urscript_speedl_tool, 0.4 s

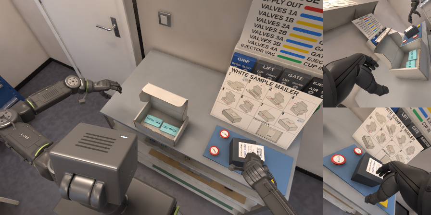R 320 887 268, 0 100 0, 48 0 88, 65, tips 13 0 105, 18 78 106, 4 78 105, -11 78 102, -23 79 90. L -280 813 617, 41 90 11, -88 43 -23, 58, tips 13 -4 105, 18 -75 105, 3 -75 105, -11 -75 102, -23 -76 91. Base. Camera 1838, -4 84 55, 100 5 0

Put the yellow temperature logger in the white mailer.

speedl(in_tool([-0.208, 0.026, 0.012, -0.01, 0.01, 0.02]), a=5) # right
rq_move(94) # right
set_thumb([0.000, 0.034, 0.000]) # right
set_index([0.002, -0.014, 0.001]) # right
set_middle([0.000, -0.009, 0.000]) # right
set_ring([0.000, -0.003, 0.000]) # right
set_little([0.000, -0.004, 0.003]) # right
speedl(in_tool([0.000, 0.000, 0.000, 0.00, 0.00, 0.00]), a=5) # left
rq_move(72) # left
set_thumb([0.000, 0.000, 0.000]) # left
set_index([0.000, 0.000, 0.000]) # left
set_middle([0.000, 0.000, 0.000]) # left
set_ring([0.000, 0.000, 0.000]) # left
set_little([0.000, 0.000, 0.000]) # left
set_base([0.000, 0.000, 0.000])
